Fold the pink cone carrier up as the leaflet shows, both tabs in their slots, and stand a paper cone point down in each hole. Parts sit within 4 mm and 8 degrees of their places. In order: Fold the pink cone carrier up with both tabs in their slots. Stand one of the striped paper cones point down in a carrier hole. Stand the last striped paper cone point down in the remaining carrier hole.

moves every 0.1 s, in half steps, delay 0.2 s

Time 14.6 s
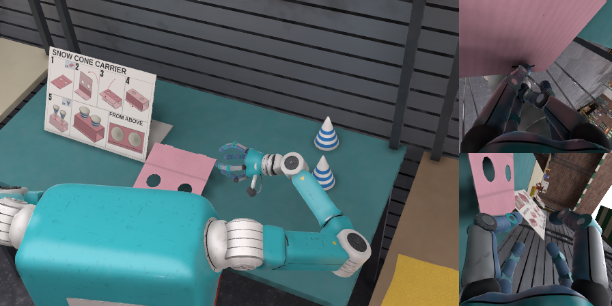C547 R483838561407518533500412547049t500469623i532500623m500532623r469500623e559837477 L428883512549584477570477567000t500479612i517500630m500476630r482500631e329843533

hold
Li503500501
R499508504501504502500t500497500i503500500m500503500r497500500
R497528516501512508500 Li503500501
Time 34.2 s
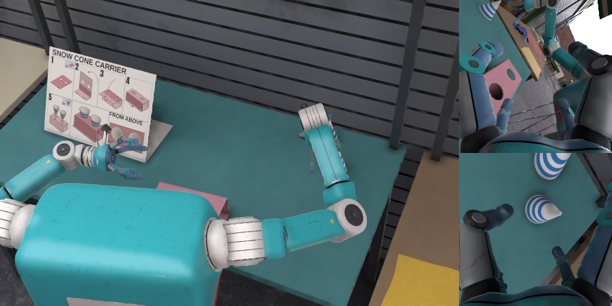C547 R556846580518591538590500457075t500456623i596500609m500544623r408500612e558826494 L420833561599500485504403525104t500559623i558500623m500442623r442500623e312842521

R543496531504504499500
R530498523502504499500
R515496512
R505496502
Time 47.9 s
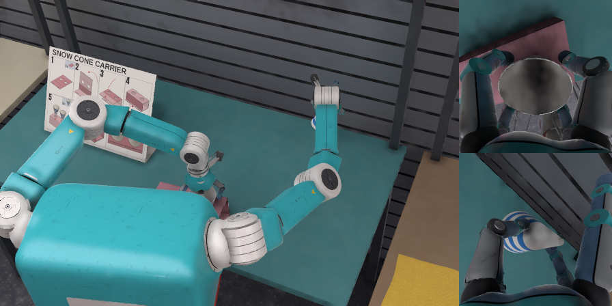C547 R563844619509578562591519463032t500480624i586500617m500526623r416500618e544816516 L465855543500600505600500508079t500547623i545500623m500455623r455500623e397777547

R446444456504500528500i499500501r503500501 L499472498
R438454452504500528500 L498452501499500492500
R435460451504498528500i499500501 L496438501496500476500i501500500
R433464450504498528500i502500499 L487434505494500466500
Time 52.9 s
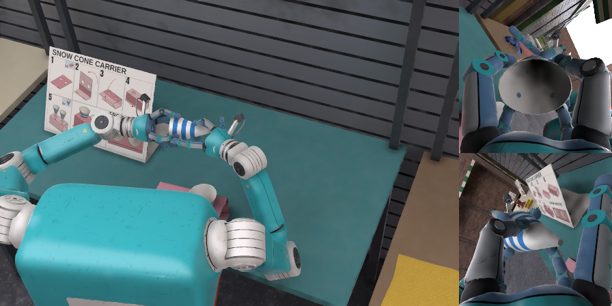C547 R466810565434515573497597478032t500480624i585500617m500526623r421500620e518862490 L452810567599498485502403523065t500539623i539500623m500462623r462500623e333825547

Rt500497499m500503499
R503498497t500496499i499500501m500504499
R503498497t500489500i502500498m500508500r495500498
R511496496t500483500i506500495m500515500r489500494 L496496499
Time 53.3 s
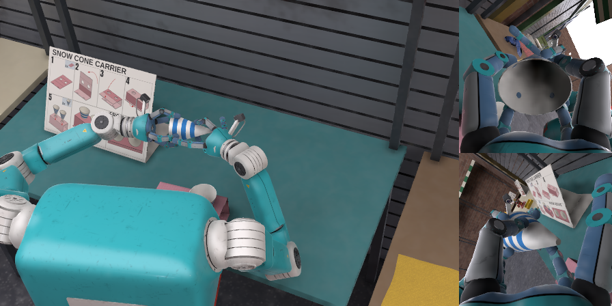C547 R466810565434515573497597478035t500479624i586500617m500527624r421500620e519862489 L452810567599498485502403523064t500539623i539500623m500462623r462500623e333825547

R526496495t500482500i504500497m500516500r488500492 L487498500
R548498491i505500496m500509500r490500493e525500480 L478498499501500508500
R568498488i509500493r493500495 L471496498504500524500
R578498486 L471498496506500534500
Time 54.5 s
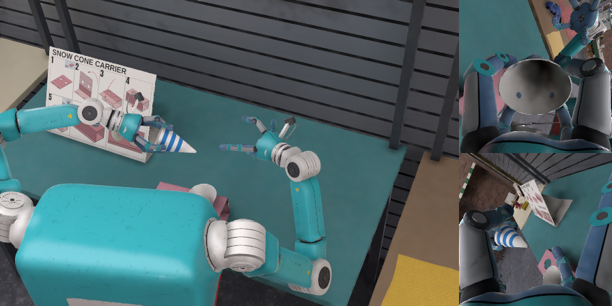C547 R501810560433514573496597478074t500456623i595500610m500544623r406500610e536859475 L441815562587547486549414516064t500539623i538500623m500462623r462500623e324788551

L496516472505500538500i491498499m500509498r509498499e541428502
R499496498 L497520474506502540500i491498499r509498499
L499522475506502540500i491498498r509498498
L500524477505500538500i491498498r509498498
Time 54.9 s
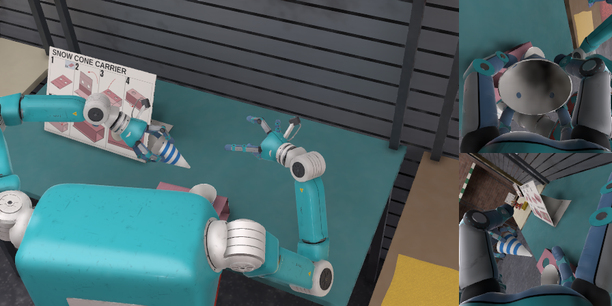C547 R503810559433514573496597478074t500456623i595500610m500544623r406500610e537859475 L439819556570570489571431513064t500539623i538500623m500462623r462500623e330773551

L499524481507500538500i491498498r509498498
L501526485505500538500i491498498r509498498
L500528489505502538500i491498499r509498498
L502530493505502538500t500497500i491498499r509498499
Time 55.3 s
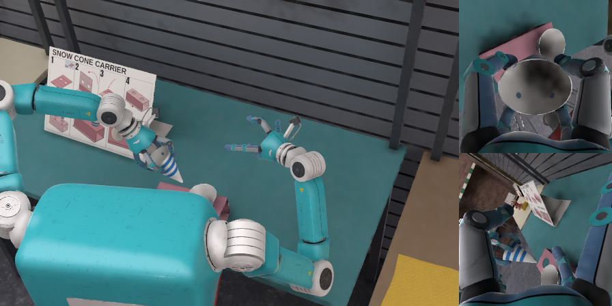C547 R503810559433514573496597478074t500456623i595500610m500544623r406500610e537859475 L439825552547588493588453510064t500539623i538500623m500462623r462500623e342763552

L502532495507500538500i491498499r509498499
L505528496507500538500i491498498r509498498
L504520499505500538500i491498498m500510498r509498498
L501512497505500530500i491498498r509498498
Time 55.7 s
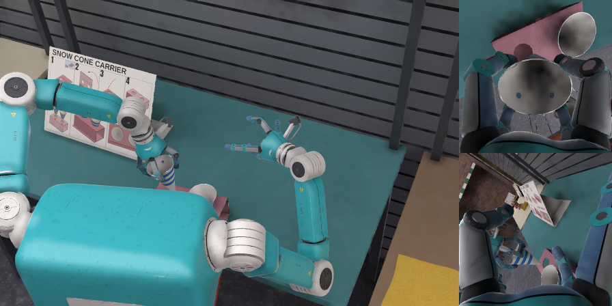C547 R503810559433514573496597478074t500456623i595500610m500544623r406500610e537859475 L438832551520598497598480509065t500539623i538500623m500462623r462500623e358759553

Li491498499r509498498
Li491497499r509497498
L500498500500500500500i491497499r509497498
Li491497498r509497498
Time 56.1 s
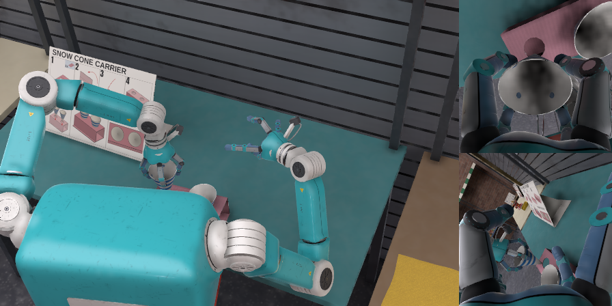C547 R503810559433514573496597478074t500456623i595500610m500544623r406500610e537859475 L438836551500600500600500508065t500539623i538500623m500462623r462500623e370758551

Li491497498r509497498
L499504498i491497498r509497498
L502518499i491497499r509497499
L504536501502500499500i491497499r509497499
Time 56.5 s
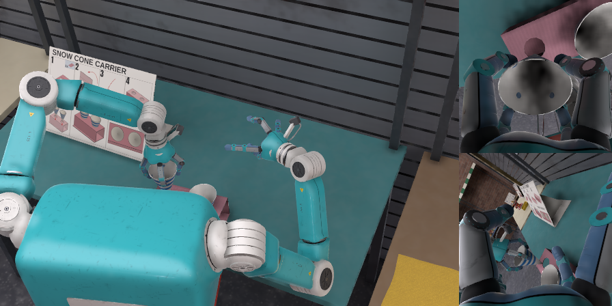C547 R503810559433514573496597478074t500456623i595500610m500544623r406500610e537859475 L439836551500600500600500508065t500539623i538500623m500462623r462500623e370758551

L505548502i491497499r509497499
L503552503i491497498r509497498
L503556501502500499500i491497498r509497498e517528506
L502550499i491497498r509497498e514518503
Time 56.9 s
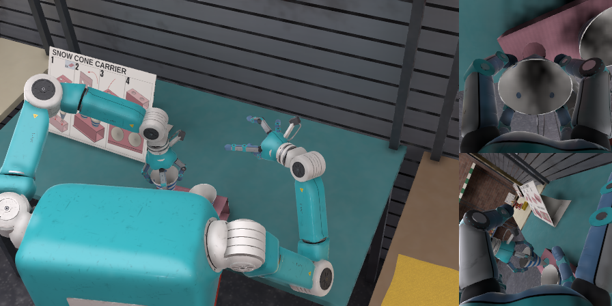C547 R503810559433514573496597478074t500456623i595500610m500544623r406500610e537859475 L439843551500600501600500508065t500539623i538500623m500462623r462500623e372762553

L499536498i491497499r509497499e508516504
R499498498 L499522498i491497499r509497499
Li491497499r509497499
Li491497498r509497498
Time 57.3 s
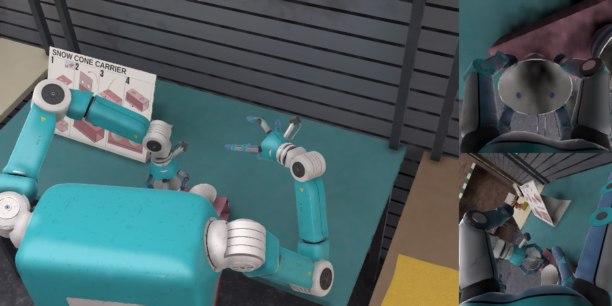C547 R503810559433514573496597478074t500456623i595500610m500544623r406500610e537859475 L439854552500600502600500508065t500539623i538500623m500462623r462500623e375767554

Li493497498m500509498r508497498
Li493497499r508497498
Lt500499500i497499500m500504500r504499500
Lt500499500i500500501m500499500r500500501
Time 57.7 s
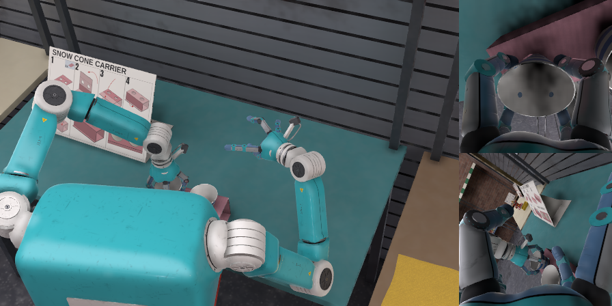C547 R503810559433514573496597478074t500456623i595500610m500544623r406500610e537859475 L440855552500600502600500508061t500539623i537500623m500464623r464500623e375768554

Lt500502500i501500500m500498500r498500500
Lt500503500i502500500m500497500r497500500
Lt500504500i504500500m500497500r496500500
Lt500508500i508500500m500492500r492500500
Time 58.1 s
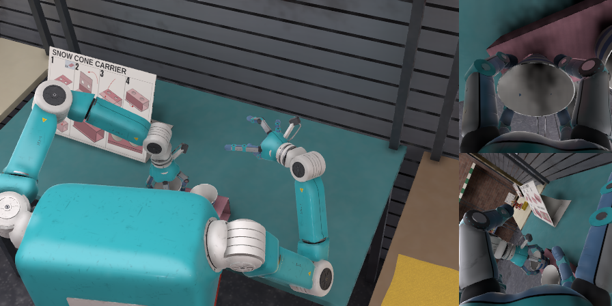C547 R503810559433514573496597478074t500456623i595500610m500544623r406500610e537859475 L440855552500600502600500508064t500539623i538500623m500463623r462500624e375768554

Lt500515500i516500500m500484500r484500500
Lt500512500m500485500
Lm500490500
hold
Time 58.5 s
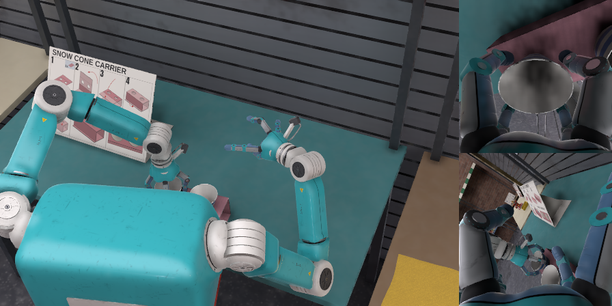C547 R503810559433514573496597478074t500456623i595500610m500544623r406500610e537859475 L440855552500600502600500508081t500549623i546500624m500454623r454500624e375768554

hold
hold
hold
hold
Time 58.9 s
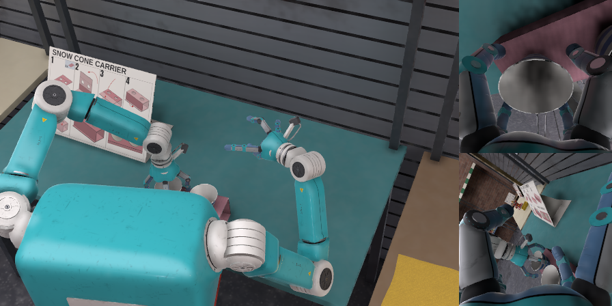C547 R503810559433514573496597478074t500456623i595500610m500544623r406500610e537859475 L440855552500600502600500508098t500556623i555500623m500445623r445500623e375768554

L499484498
L499458498
L497428503506500494500
L493408511515500488500
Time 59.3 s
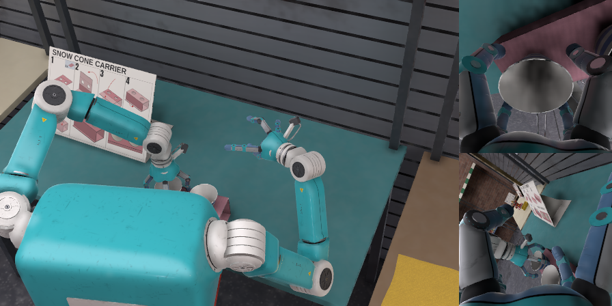C547 R503810559433514573496597478074t500456623i595500610m500544623r406500610e537859475 L440855552500600502600500508098t500556623i555500623m500445623r445500623e375767554

L483410530520500484500
L469430556521500482500
L465454568523500481500
L469472560523500481500
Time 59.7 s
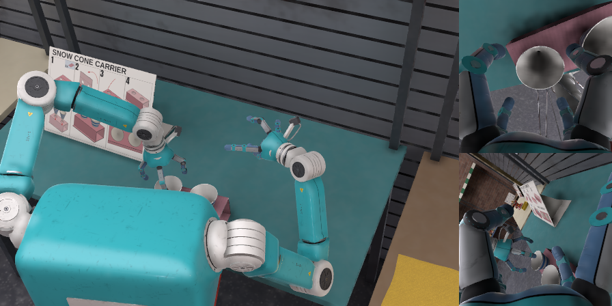C547 R503810559433514573496597478074t500456623i595500610m500544623r406500610e537859475 L439839554506599509599493508098t500556623i555500623m500445623r445500623e367756551

L481484537518500485500
L490494514
hold
L499498498500500500500
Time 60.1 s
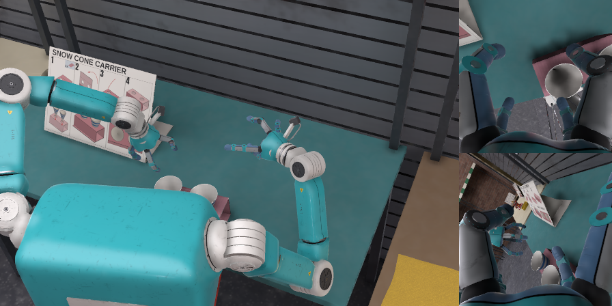C547 R503810559433514573496597478074t500456623i595500610m500544623r406500610e537859475 L432830568521594526597477505098t500556623i555500623m500445623r445500623e353753550

hold
hold
hold
hold
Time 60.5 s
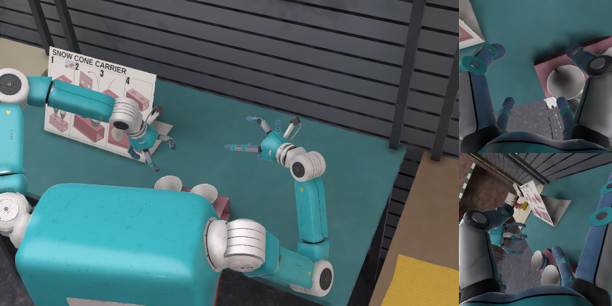C547 R503810559433514573496597478074t500456623i595500610m500544623r406500610e537859475 L432830568522594526597476505098t500556623i555500623m500445623r445500623e353753550

hold
hold
hold
hold
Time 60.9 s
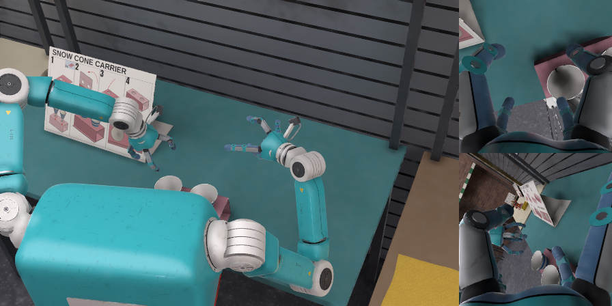C547 R503810559433514573496597478074t500456623i595500610m500544623r406500610e537859475 L432830568521594526597476505098t500556623i555500623m500445623r445500623e353753550

hold
hold
hold
hold
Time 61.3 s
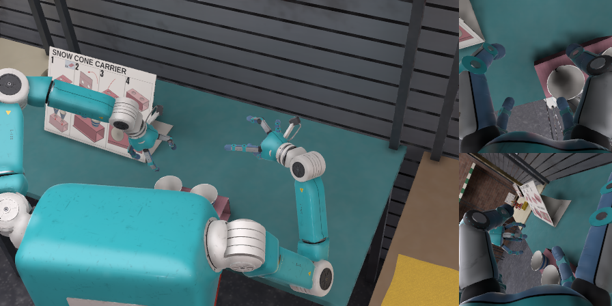C547 R503810559433514573496597478074t500456623i595500610m500544623r406500610e537859475 L432830568521594526597476505098t500556623i555500623m500445623r445500623e353753550

done
